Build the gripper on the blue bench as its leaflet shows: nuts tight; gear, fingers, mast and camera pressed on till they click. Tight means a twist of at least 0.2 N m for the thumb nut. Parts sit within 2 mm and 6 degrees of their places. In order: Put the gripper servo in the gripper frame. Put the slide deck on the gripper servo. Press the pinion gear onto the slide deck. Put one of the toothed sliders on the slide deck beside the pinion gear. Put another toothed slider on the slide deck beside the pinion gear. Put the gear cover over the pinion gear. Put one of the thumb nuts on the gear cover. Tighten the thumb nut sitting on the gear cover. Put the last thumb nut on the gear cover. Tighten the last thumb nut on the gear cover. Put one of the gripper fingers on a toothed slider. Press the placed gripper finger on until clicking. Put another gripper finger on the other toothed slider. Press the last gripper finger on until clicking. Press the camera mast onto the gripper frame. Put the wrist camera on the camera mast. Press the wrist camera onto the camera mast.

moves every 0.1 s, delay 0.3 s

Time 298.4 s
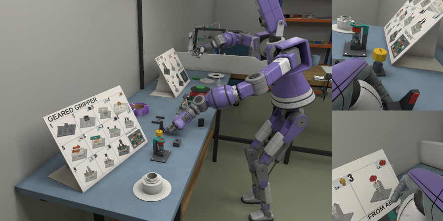C523 R551609756435571473462500593030t516516607i516578608m506544574r490540566e650581793 L501662562433570522531500595004t515469624i516443626m507456566r490459557e611603570

L513475520
L521480532
L527484542e509492488
L530488547e506494492
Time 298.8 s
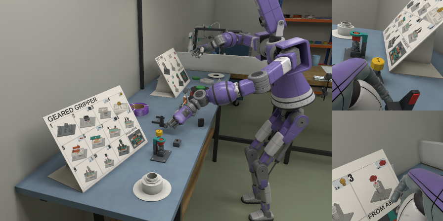C523 R551609756435571473462500592030t516516607i516578608m506544574r490540566e650581793 L502654564433570522531500595004t515469624i516443626m507456564r490458556e614599566

L531489548e503496496
L530489548500500499500e500498500
L531488549e496499503
L531489549e493500506
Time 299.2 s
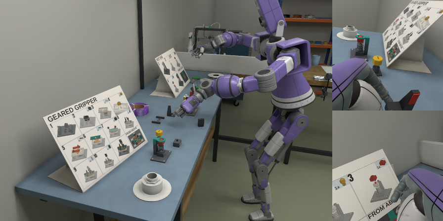C523 R551609756435571473462500592030t516516607i516578608m506544574r490540566e650581793 L513647580432570522531500595005t515469624i516443626m507455562r490458556e618596561

L530490547500500500500e490502509
L530489548e487502513
L530490548e484503517
L526492543e483504519
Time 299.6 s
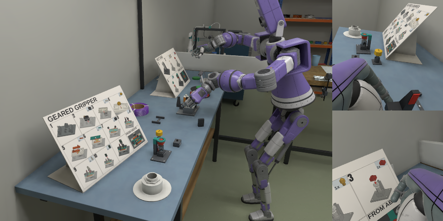C523 R551610756435571473462500593030t516516607i516578608m506544574r490540566e650581793 L526641601433571522531500595005t515469624i516443626m507455562r490458556e617595562

L522498536e485506519
L515506525
L507514513t502488496r500499500
L503516505
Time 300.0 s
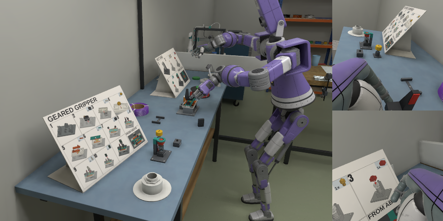C523 R551609756435571473462500593030t516516607i516578608m506544574r490540566e650581793 L538637620432570522531500595005t515469624i516443626m507455562r490458556e611596568

L501511501
hold
Le501504500
hold
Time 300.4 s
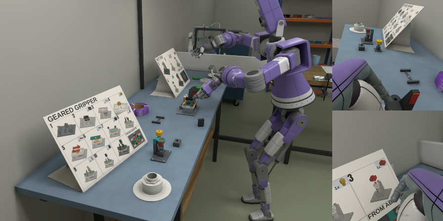C523 R551609756435571473462500593030t516516607i516578608m506544574r490540566e650581793 L543641627433571522531500595005t515468624i516443626m507455562r490457556e609600572

hold
L500502500500499501500
L500504500501497501500e501509503
L500505500e503512503
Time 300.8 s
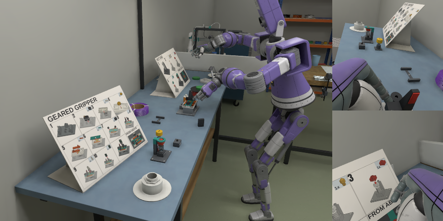C523 R551610756435571473462500593030t516516607i516578608m506544574r490540566e650581793 L543642627433571522531500595005t516468624i516443626m507455562r490457556e609602572

L499503500500499501500e503510502
L499502500
hold
L500500500
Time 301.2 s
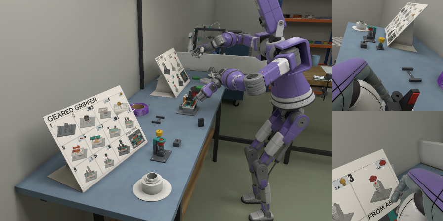C523 R551609756435571473462500593030t516516607i516578608m506544574r490540566e650581793 L543644627431570521528499596005t516468624i516443626m507455562r490457556e610604573

hold
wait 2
L500501500e502507501
L500504500e504511501
L501507500e504511502
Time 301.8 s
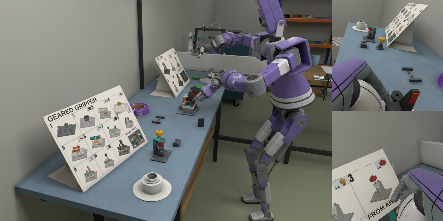C523 R551609756435571473462500593030t516516607i516578608m506544574r490540566e650581793 L542644627431569520528500596005t516468624i516443626m507455562r490457556e610606573

L500506500e503509502
L500506500e503508502
hold
hold
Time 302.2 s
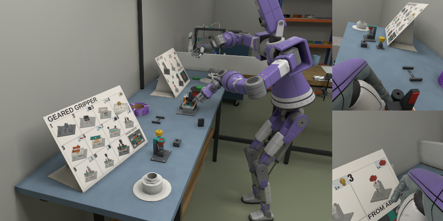C523 R551609756435571473462500593030t516516607i516578608m506544574r490540566e650581793 L542646627431569520528500596005t516468624i516443626m507455562r490457556e611609574

hold
Lt501494499i501506499
Lt499500500i500501500
Lt500501500i500499500
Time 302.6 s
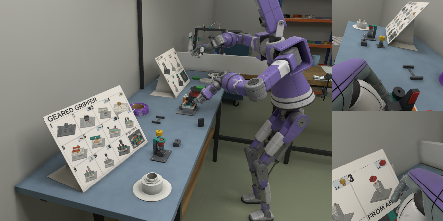C523 R551609756435571473462500593030t516516607i516578608m506544574r490540566e650581793 L542647627431569520528500596005t516468624i516443626m507455562r490457556e612611574

Lt500501500
Lt500502500i500498500
Lt500503500i500497500
Lt500507500i499491499m500501504r500502504
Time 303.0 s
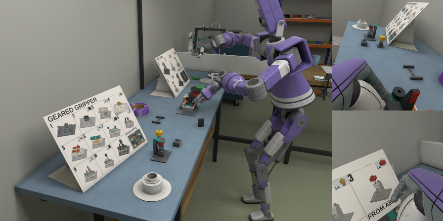C523 R551609756435571473462500593030t516516607i516578608m506544574r490540566e650581793 L543647627431569520528500596007t516470624i516441626m507455562r490457556e612611574

Lt500505500r500501505
Lt499501500m500501507r500501505
Lm499500506r500501505
Lm499500506r500501504
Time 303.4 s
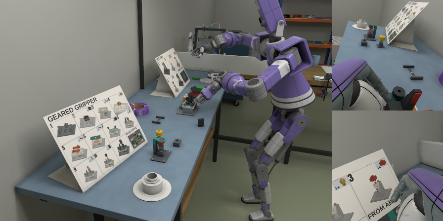C523 R551609756435571473462500593030t516516607i516578608m506544574r490540566e650581793 L543647627431569520528500596015t516475624i516435625m507456565r490458558e612611574

Lm500500504r500501503
Lr500501502
hold
L500499500
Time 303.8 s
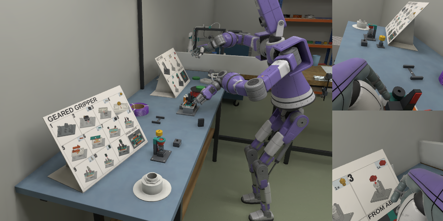C523 R551609756435571473462500593030t516516607i516578608m506544574r490540566e650581793 L542647627431569520528500596016t515475624i515431625m506457573r490459565e612611574

L500497500
L500494500500499500500
L500491500
L500490501500500498500
L500490502498501494500
L499493505497501489500
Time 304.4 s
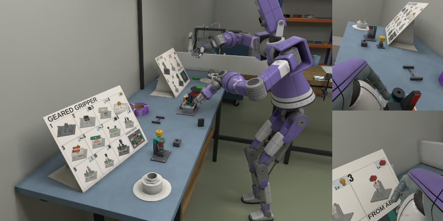C523 R551609756435571473462500593030t516516607i516578608m506544574r490540566e650581793 L543646627431569520528500596016t515475624i515431625m507457574r490460566e612611574

L498495507495501485500
L499498508494501483500
L499497508494501482500e484488517
L499498507494501482500
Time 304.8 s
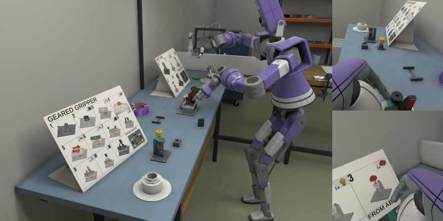C523 R551609756435571473462500593030t516516607i516578608m506544574r490540566e650581793 L543642628437575519528500596016t515475624i515431625m507457574r490460566e610608575

L499498507494501482500
L499499507496501485500
L499499505497501489500e491490512
L500499503498500494500e494490506
